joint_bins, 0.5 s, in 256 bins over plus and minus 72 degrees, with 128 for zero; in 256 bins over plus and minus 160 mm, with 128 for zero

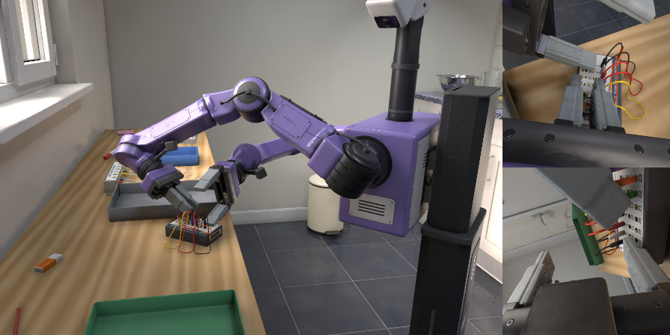R joints 83 -17 89 68 120 24 -138, 358 394 87, -16 95 -28, 0 -29 -96, 89. L joints 121 -3 -35 70 69 -146 32, 419 388 63, -81 -11 -58, -14 99 1, 14. Torso joints 570. Camera -269 1091 459, 56 -78 -29, -81 -58 0

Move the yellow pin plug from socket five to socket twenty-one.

128 128 128 128 128 128 128 255 131 129 128 128 130 123 132 39 128
